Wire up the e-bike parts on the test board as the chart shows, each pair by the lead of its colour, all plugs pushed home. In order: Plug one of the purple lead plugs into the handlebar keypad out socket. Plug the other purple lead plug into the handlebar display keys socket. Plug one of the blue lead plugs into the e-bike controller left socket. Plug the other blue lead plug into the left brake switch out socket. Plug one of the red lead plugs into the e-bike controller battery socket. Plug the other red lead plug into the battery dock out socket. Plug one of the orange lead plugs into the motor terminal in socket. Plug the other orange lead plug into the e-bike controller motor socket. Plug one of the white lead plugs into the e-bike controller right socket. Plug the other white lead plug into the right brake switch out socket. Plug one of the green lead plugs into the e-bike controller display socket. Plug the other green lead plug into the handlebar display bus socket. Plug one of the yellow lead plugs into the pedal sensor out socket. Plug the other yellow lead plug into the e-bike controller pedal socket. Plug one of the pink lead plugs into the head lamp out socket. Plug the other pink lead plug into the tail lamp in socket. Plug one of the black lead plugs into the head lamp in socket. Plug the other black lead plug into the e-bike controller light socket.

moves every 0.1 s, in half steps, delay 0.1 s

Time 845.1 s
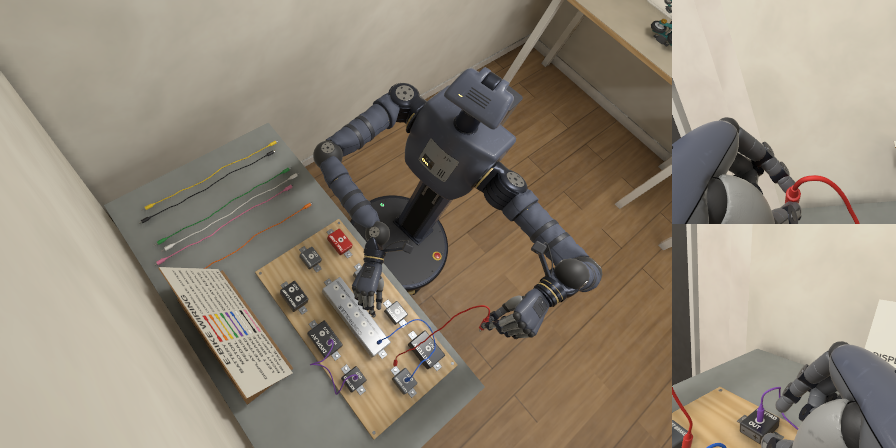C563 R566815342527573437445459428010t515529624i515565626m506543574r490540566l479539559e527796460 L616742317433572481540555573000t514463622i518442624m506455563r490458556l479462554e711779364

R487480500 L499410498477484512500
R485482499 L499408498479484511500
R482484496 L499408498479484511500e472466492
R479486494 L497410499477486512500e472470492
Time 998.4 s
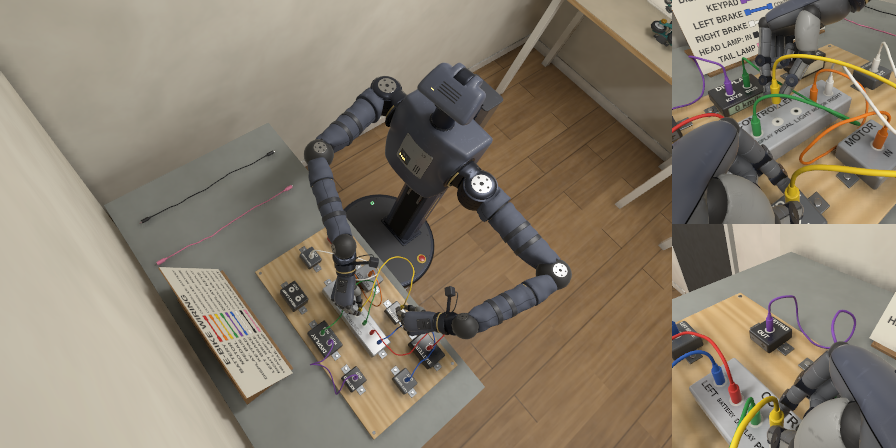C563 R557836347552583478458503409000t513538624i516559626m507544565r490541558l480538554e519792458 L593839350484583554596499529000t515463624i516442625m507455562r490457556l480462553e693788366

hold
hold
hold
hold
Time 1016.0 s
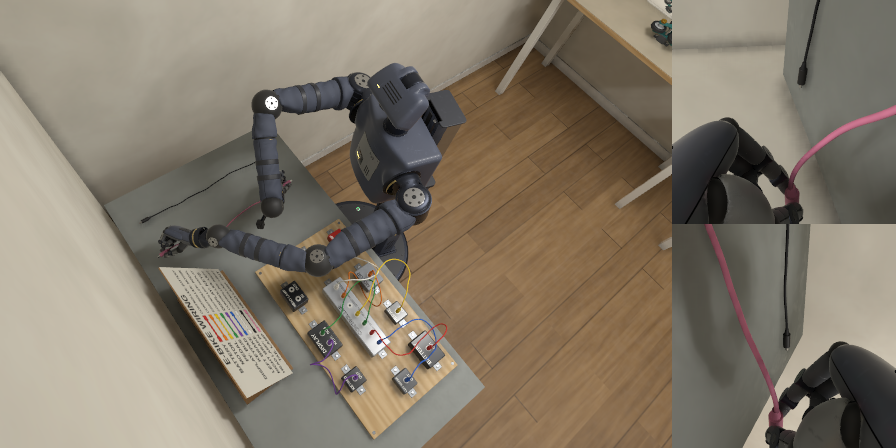C563 R495846463559562552429508570000t514537624i517558625m507544566r491540559l480538554e477771487 L403843391440565454566508426000t514464624i516443625m507455563r490457556l480462554e522801372

R506446485473476494500 L534442501523488488500
R508446487472476497500 L536444501523488488500
R510446486472476497500 L540444499523488488500
R513446483473476494500 L542446499524488490500
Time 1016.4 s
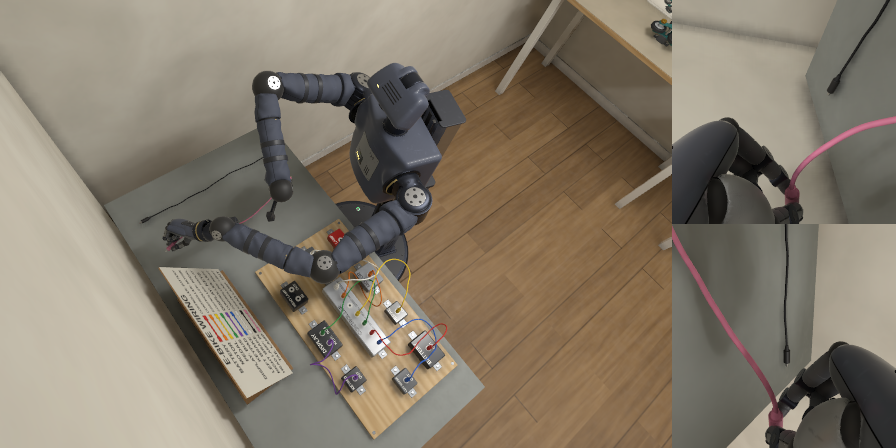C563 R495834459551571548418524552000t514537624i517558625m507544566r491540559l480538554e478759494 L411831392450577461574515434000t514464624i516443625m507455563r490457556l480462554e526795365

R515448482473476494500 L544450498524488490500
R517450482471478495500 L547454495523488488500
R519452481472478497500 L549454494523488488500
R521452480472476497500 L551456494523488488500e530474469
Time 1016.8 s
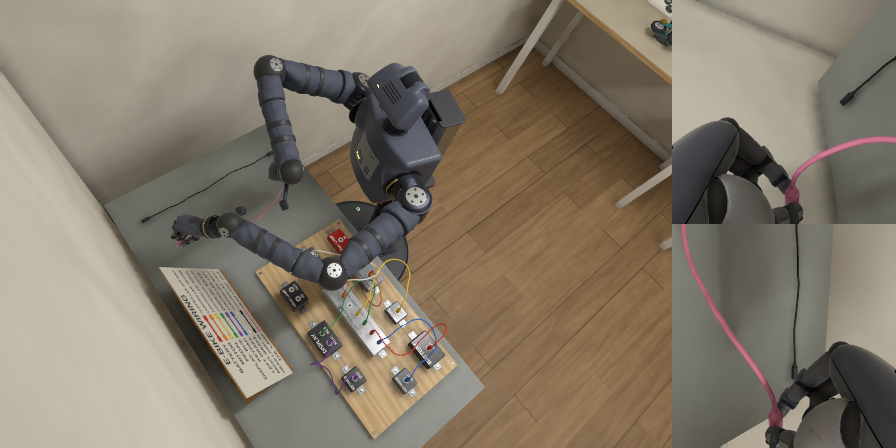C563 R498823455546579541412536531000t514537624i517558625m507544566r491540559l480538554e479752502 L421821392459587471580519444000t514464624i516443625m507455563r490457556l480462554e531791359

R525454479473476494500 L552458493523488488500
R526456477473476494500e505480528 L554460492523488488500
R526458477471476495500 L554464492523488488500
R528460476471476495500 L556466490523488488500
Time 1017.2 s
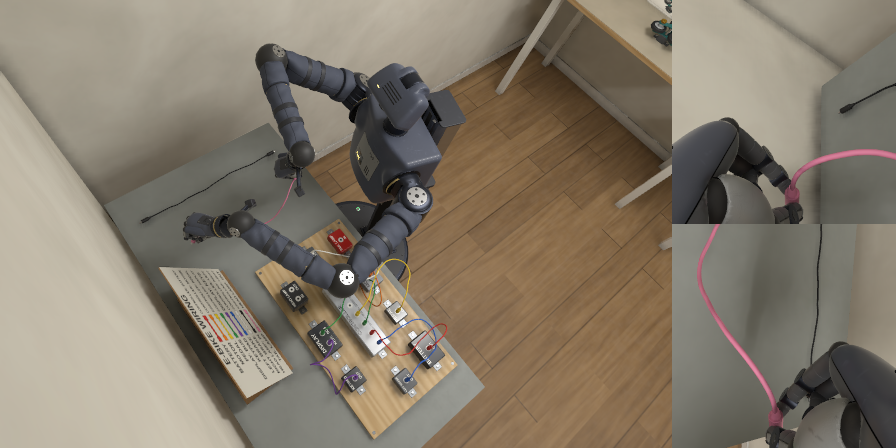C563 R503814450542585531410542506000t514537624i517558625m507544566r491540559l480538554e480747509 L432812391469594484587521455000t514464624i516443625m507455563r490457556l480462554e538786352

R530462475471476495500 L556470490523488488500
R533466472472476497500 L557472487524488490500
R533468472472476497500 L559474487523488488500
R535472472473476494500e491514509 L561476486523488488500
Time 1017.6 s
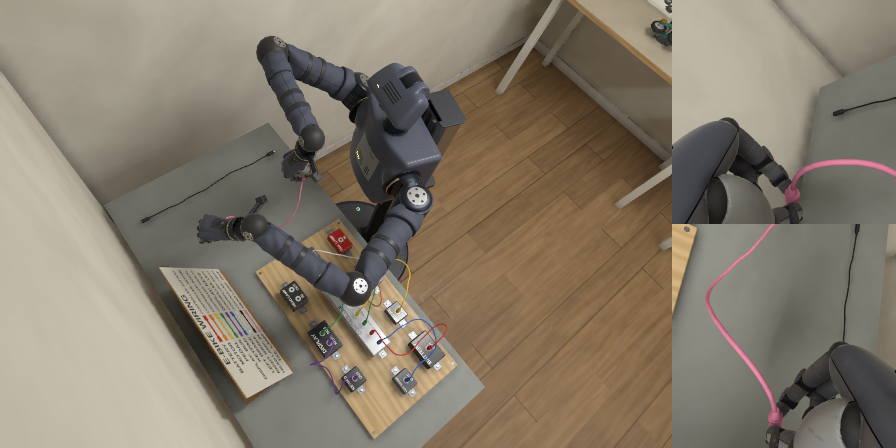C563 R508807445540589521411543484000t514537624i517558625m507544566r491540559l480538554e480746514 L443806389476597496591521465000t514464624i516443625m507455563r490457556l480462554e546785346

R537474471473476494500e487520506 L561478486521488489500
R536478469471476495500e491516505 L560480484521488489500
R537482466471476495500 L562484484523488488500
R537486466471476495500 L564486483523488488500
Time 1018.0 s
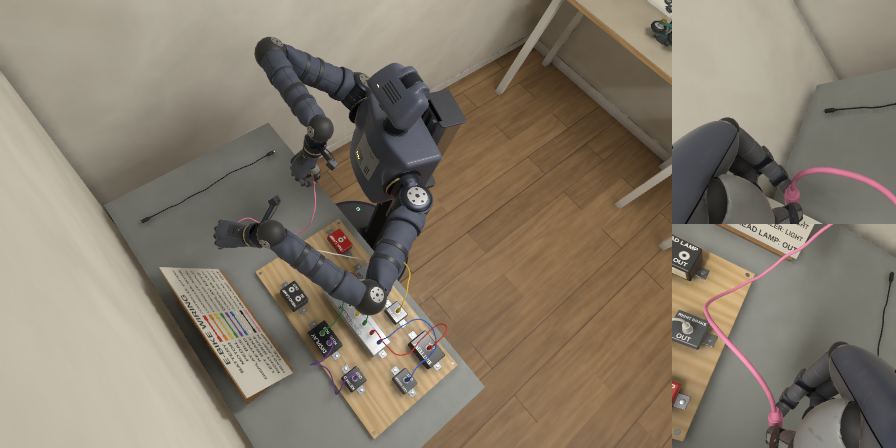C563 R517800437540591509419539457000t514537624i517558625m507544566r491540559l480538554e478748515 L458801386485598512596518479000t514464624i516443625m507455563r490457556l480462554e556784341

R539490464471476495500 L563490481523488488500
R537494465471476495500 L561490482523488488500
R537500465471476495500 L563494481523488488500
R535512465471478495500 L563496479524488490500
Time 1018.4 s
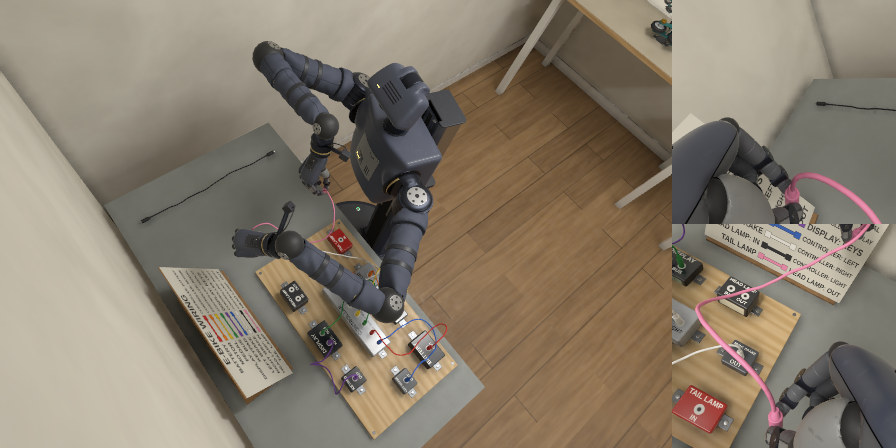C563 R525798429542591497430530435000t514537624i517558625m507544566r491540559l480538554e476753514 L472798383491596528599513490000t514464624i516443625m507455563r490457556l480462554e568785336

R535522467471476495500 L565500478524488490500
R531532473471476495500 L564504477523488488500
R528542476471476495500 L563512475523488488500
R528554478473478494500 L561532467523490488500
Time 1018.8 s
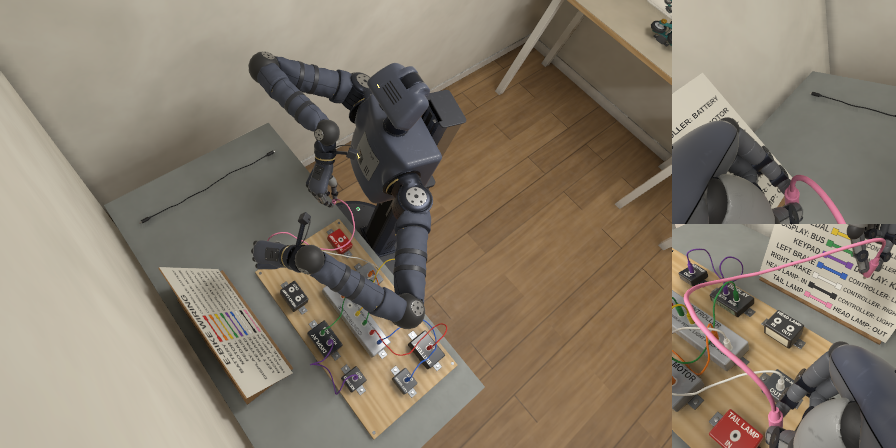C563 R533802422546587486444516419000t514537624i517558625m507544566r491540559l480538554e473762512 L486798379494590544600506501000t514464624i516443625m507455563r490457556l480462554e583787334

R528566478475480496500 L559554461520490489500
R529576480482486497500 L549574458513494494500
R526580483e497566472 L541588459508498497500
R522584484e500562468 L530596465
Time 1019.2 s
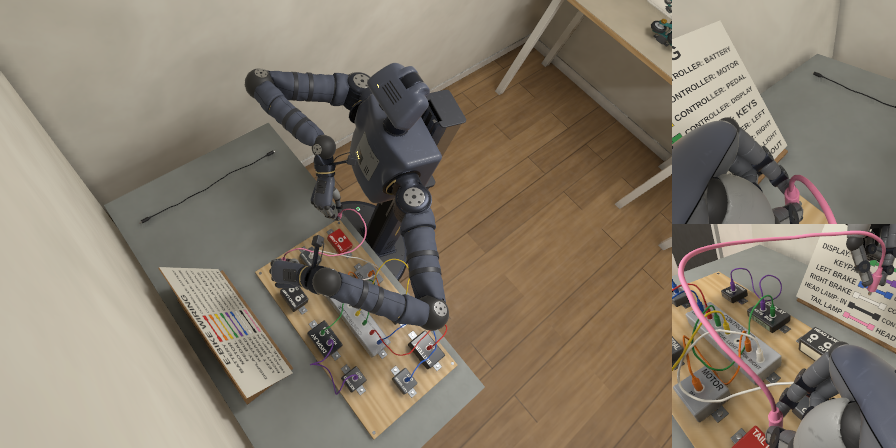C563 R539815416552583478457503410000t514537624i517558625m507544566r491540559l480538554e470778509 L498808371497583555600498509000t514464624i516443625m507455563r490457556l480462554e600789334

R517584488e504562473 L524598471e523502507
R512576492e503560484 L516590480499500498500e520504504
R508564493498500501500e505552490 L510578486e511504501
R505546496 L506556494
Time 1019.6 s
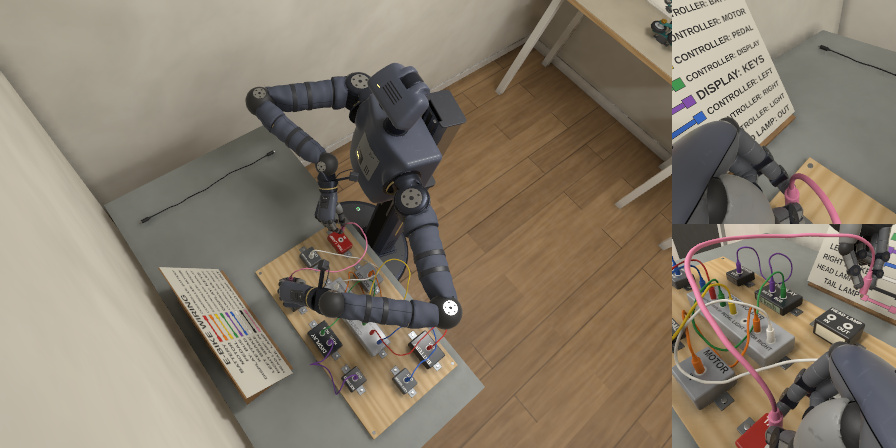C563 R543831414552583478457503410000t514537624i517558625m507544566r491540559l480538554e470791504 L503826365497582557600497509000t514464624i516443625m507455563r490457556l480462554e608790335

R504530499500500500500 L505538496
R503516501 L504520499
hold
hold
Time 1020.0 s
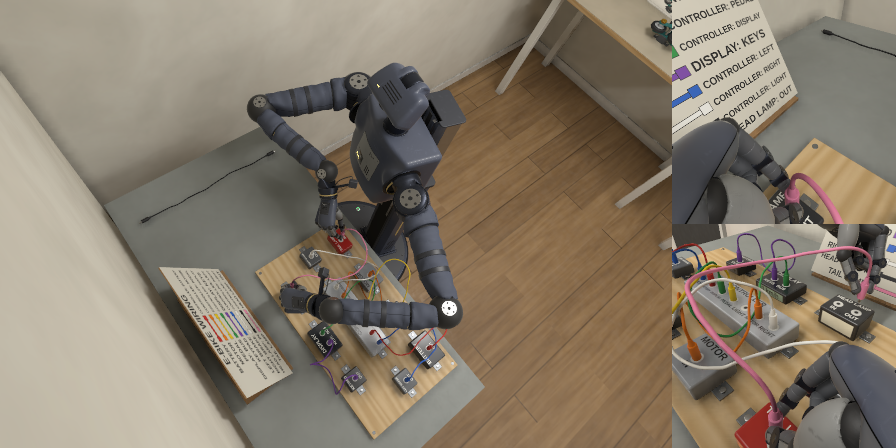C563 R544840413552582478458502409000t514537624i517558625m507544566r491540559l480538554e471797503 L504838364498582557600497509000t514464624i516443625m507455563r490457556l480462554e609790335

hold
hold
hold
L498498501
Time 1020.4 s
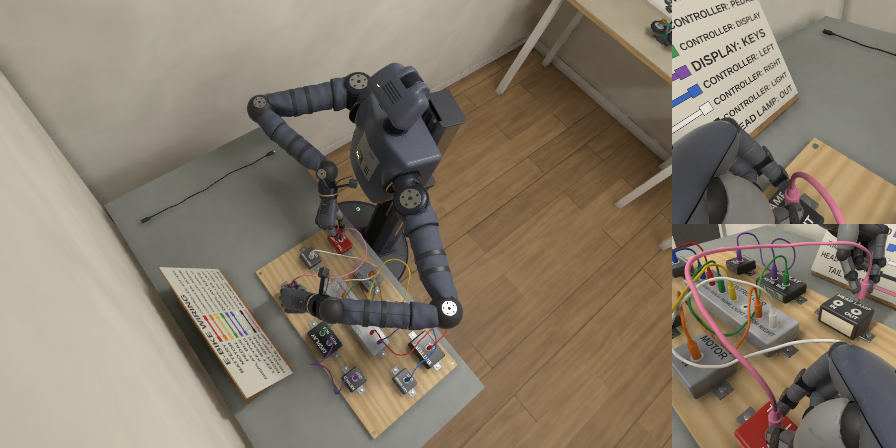C563 R544840413552583478457502410000t514537624i517558625m507544566r491540559l480538554e471797503 L504838364498582557600497509000t514464624i516443625m507455563r490457556l480462554e609790335

hold
hold
hold
hold
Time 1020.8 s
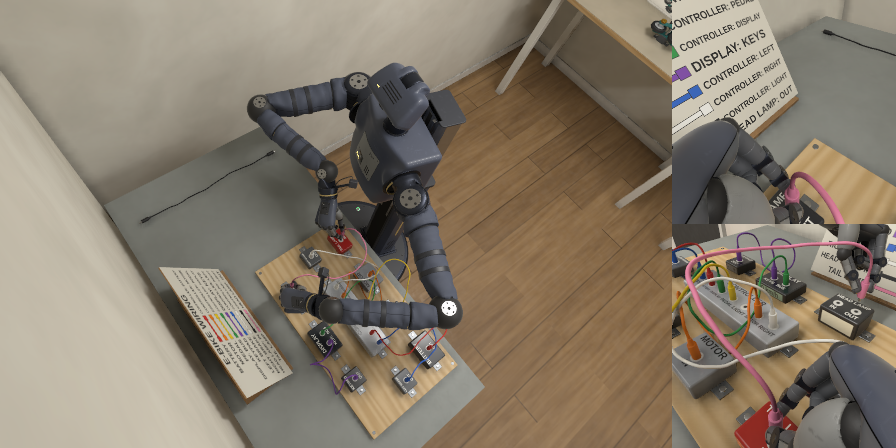C563 R544840413552583478457502410000t514537624i517558625m507544566r491540559l480538554e471797503 L504837364498582557600497509000t514464624i516443625m507455563r490457556l480462554e609790335

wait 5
R500510500 L501508502501500502500
R500518500 L501518502
R501522502498498501500 L503524501499500503500
R501522502 L503524501
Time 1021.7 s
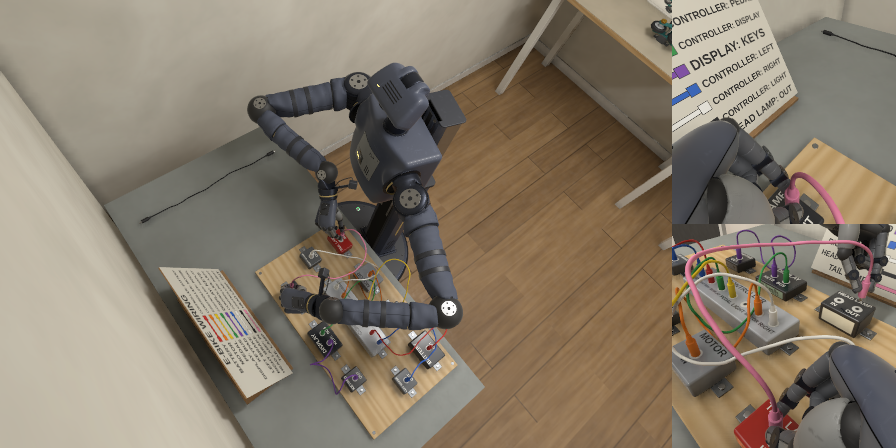C563 R544842413552583478457502410000t514537624i517558625m507544566r491540559l480538554e471799503 L504839364497582557600498509000t514464624i516443625m507455563r490457556l480462554e609791335

R500520500 L503520501
R500516500 L500514500
R500512500 L500512500
R500512500 L500512500
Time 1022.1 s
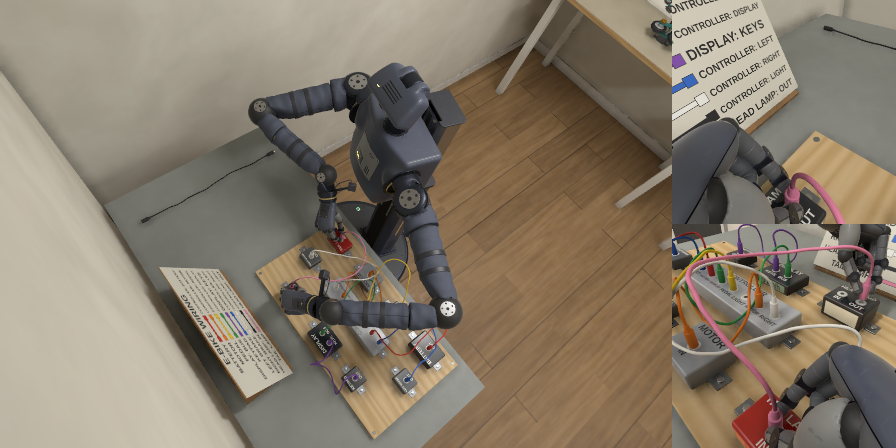C563 R544846413552582477458501409000t514537624i517558625m507544566r491540559l480538554e472802504 L504843364496583556600499509000t514464624i516443625m507455563r490457556l480462554e609791335

L500510500
hold
hold
hold
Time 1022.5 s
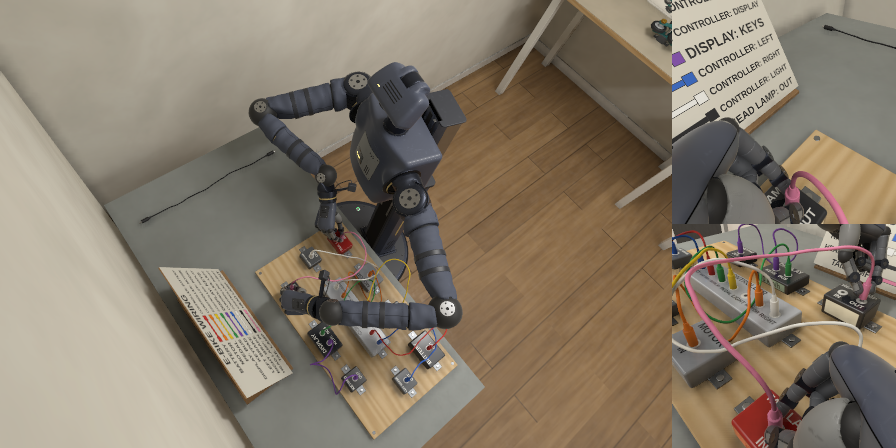C563 R544847413552582477458501409000t515537624i517558625m507544566r491540559l480538554e472803504 L504844364496583556600499509000t515464624i516443625m507455563r490457556l480462554e609791335

hold
hold
R498508501498502501500 L502510499503500503500
R499510503494502500500 L504512499504500507500
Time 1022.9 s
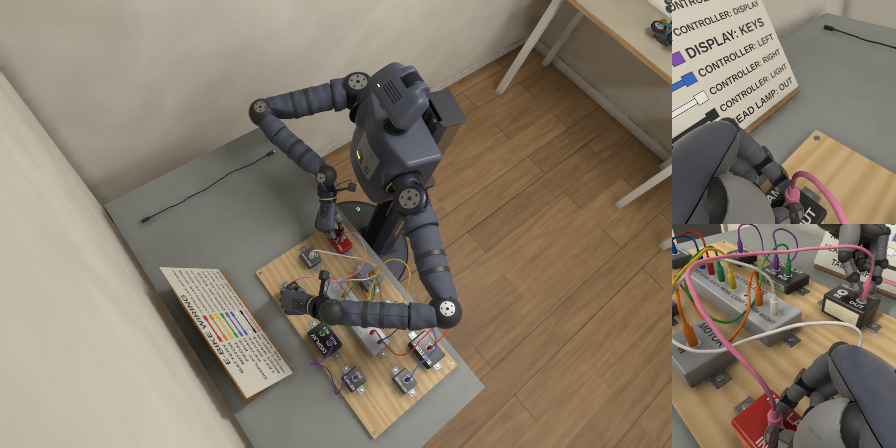C563 R544847413552582477458501409000t515537624i517558625m507544566r491540559l480538554e472803504 L504844364495583556600499509000t515464624i516443625m507455563r490457556l480462554e609791335

R499512503494500500500 L504514499504500507500
R500516500 L502516499
R500516500500500500500 L502518499
R500516500
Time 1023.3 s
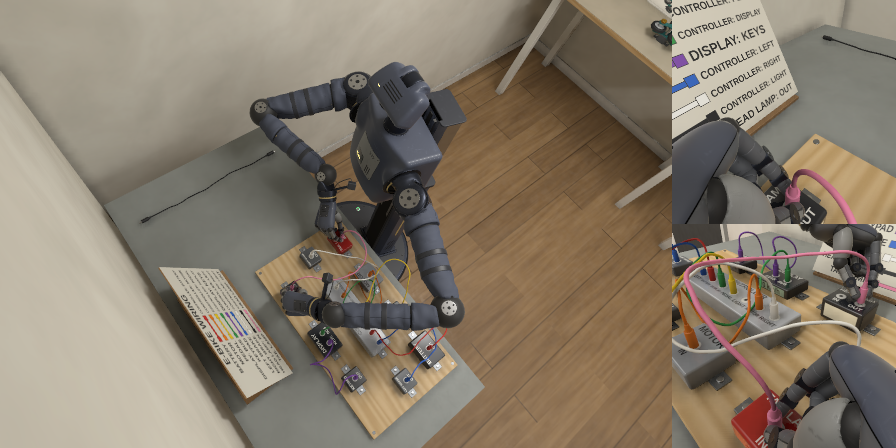C563 R544847414552581473458496409000t516537624i517558625m507544566r491540559l480538554e472806506 L504844364491581558600504509000t516464624i516443625m507455563r490457556l480462554e610791336

hold
R497516499502500499500
hold
R499514498
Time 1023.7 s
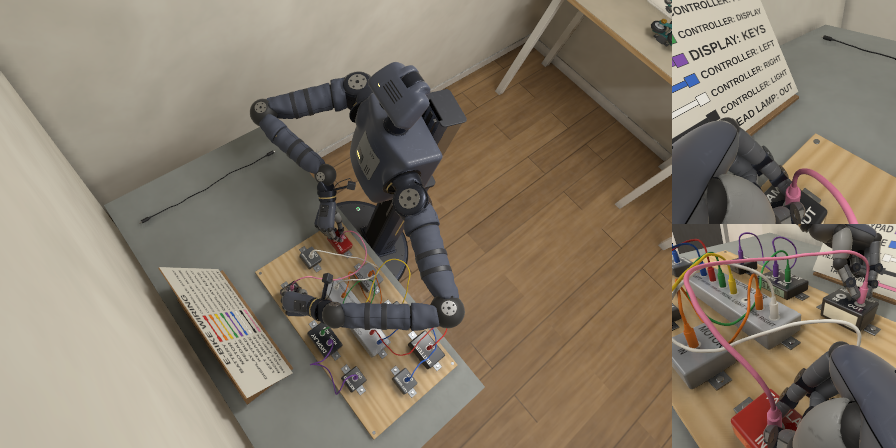C563 R544848414552581473458496409000t516537624i517558625m507544566r491540559l480538554e472807507 L504844364491581558599504509000t516464624i516443625m507455563r490457556l480462554e610791336

hold
hold
L501516502
hold
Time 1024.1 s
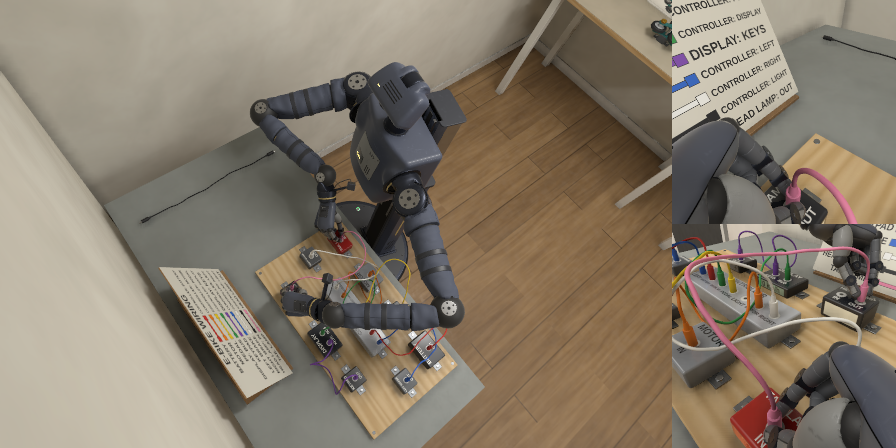C563 R544848414552581473458496409000t516537624i517558625m507544566r491540559l480538554e472808507 L504845364491581558599504509000t516464624i516443625m507455563r490457556l480462554e610791336

R500510500 L503516501501500497500
R500512500 L502514499
R500514500 L502516499502500499500
R500516500 L501518502
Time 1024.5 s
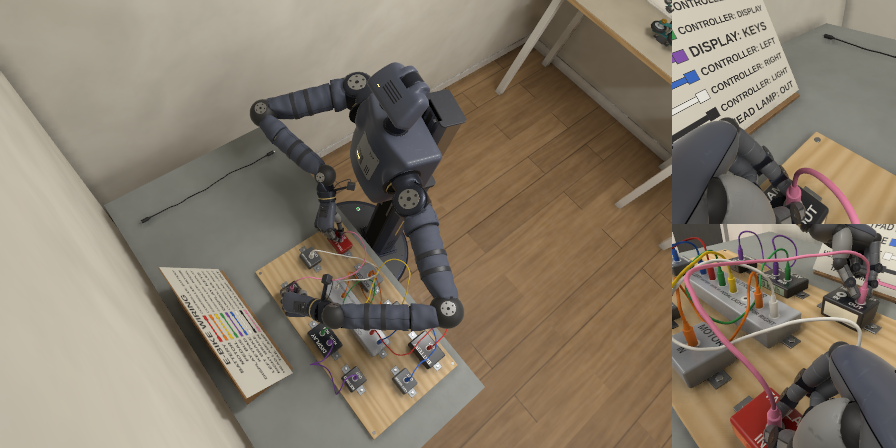C563 R544848414552581473458496409000t516537624i517558625m507544566r491540559l480538554e472808507 L504845364491580559599504509000t516464624i516443625m507455563r490457556l480462554e610791336

R500518500 L503518501
R500520500e501504497 L503520501
R500520500
hold
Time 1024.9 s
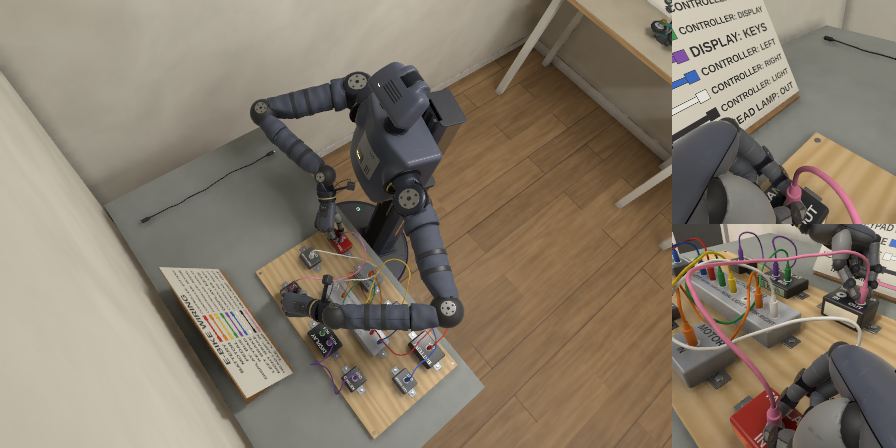C563 R544849414552581472458496409000t517537624i517558625m507544566r491540559l480538554e472808507 L504846364491580559599505510001t517465624i516444625m507455563r490457556l480462554e610791336

R500514500 L503514501
R500508500 L503508501
R502502499 L501502502
R500498500 L503498501
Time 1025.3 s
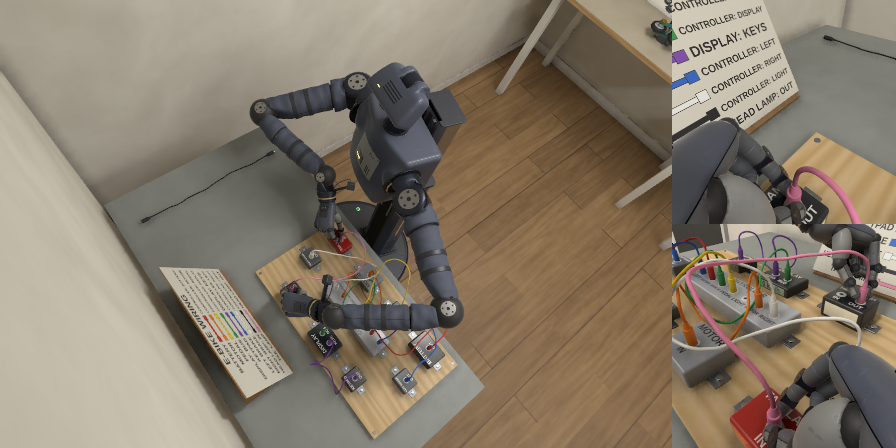C563 R544848414552581473458496409000t516537624i517558625m507544566r491540559l480538554e472807507 L504845364491580559599504509000t517465624i516443625m507455563r490457556l480462554e610791336

R500498500 L503498501
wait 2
Rt501516494i502483493l499500500 Lt501483494i503517493l500500501
Rt500503499i500497499l500500501 Lt500497499i500503499l500500501
Rt500499500i500501500l501500500 Lt500501500i500499500l501500500
Rt501498500i501502500l501500500 Lt500503500i500498500l501500500
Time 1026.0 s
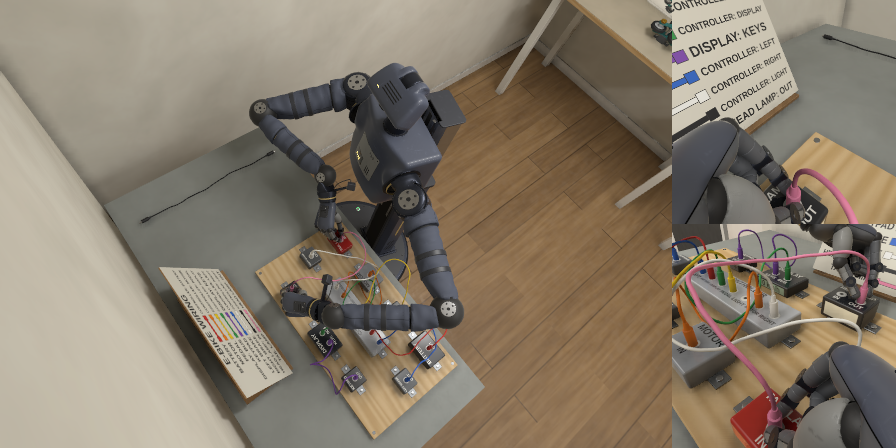C563 R544848413552581473458497409000t515536624i516558625m507544566r490540559l479538554e472807506 L504845364492580559600503509001t516465624i516442625m507455563r490457556l479462554e610791336

Rt500497500i500503500 L501500502t500504500i500498500
Rt500495500i500504500m500500501r500500501l500500501 Lt500505500i499496499m500500502r500501501l500500501
Rt500495500i499505500m500499503r500500503l500500502 Li499495499r500500503
Ri499503500m500498504r500500504l500501504 Lm500501507r500501504l500499504
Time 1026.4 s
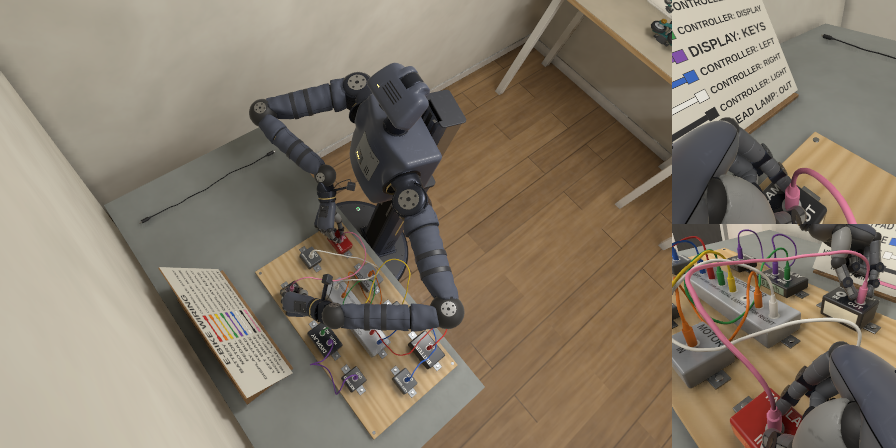C563 R544848413552581473458497409005t515532624i516562625m507544566r491540559l479538554e472806506 L505845364492580559600503509007t516469624i516439625m507455563r490457556l480462554e610791336

Rt500499500i499501500m500498504r500500504 Li500498500m500502508r500501503
Rm500499503r499501503l500501503 Lr500503504l500500502
Rr500500502 Lm499499503r500502504l500500501
Rm500501502r500500502 Lm499500502r500501505l500500501
